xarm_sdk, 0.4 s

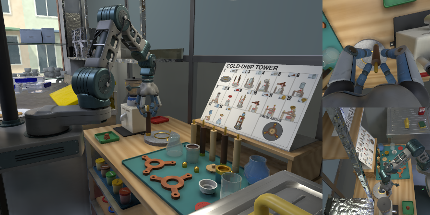R 528 137 903, 0 0 -100, 81 59 0, 42, tips 0 -30 157, 30 0 157, 0 31 157, -31 0 157. Base. Camera 19 -871 1192, 49 84 -23, 86 -50 0
arm.set_servo_cartesian([527.8, 137.3, 902.8, -179.9, -0.2, 126.2])
arm.set_gripper_position(223)
arm.move_thumb(0.0, -30.3, 157.1)
arm.move_index(30.1, 0.0, 156.7)
arm.move_middle(0.0, 30.7, 156.6)
arm.move_ring(-31.0, 0.0, 156.7)
base.move(0.0, 0.0, 0.0)

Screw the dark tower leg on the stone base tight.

arm.set_servo_cartesian([527.5, 137.2, 902.8, -179.9, -0.2, 176.7])
arm.set_gripper_position(204)
arm.move_thumb(0.0, -26.5, 157.1)
arm.move_index(26.9, 0.0, 157.2)
arm.move_middle(0.0, 27.3, 157.2)
arm.move_ring(-27.4, 0.0, 157.0)
